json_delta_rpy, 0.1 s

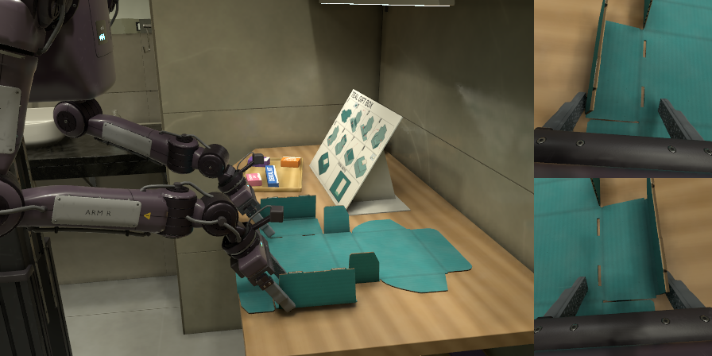R 436 -143 27, 57 4 -82, -1 -100 -6, 96. L 438 149 28, 58 -5 -81, -1 -100 6, 96. Base. Camera 318 -960 556, 10 93 -34, 99 -12 -3

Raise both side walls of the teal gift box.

{"right": {"position": {"x": 0.4, "y": 3.1, "z": 7.9}, "grip": 0.86}, "left": {"position": {"x": -0.4, "y": -3.1, "z": 8.0}, "grip": 0.86}}
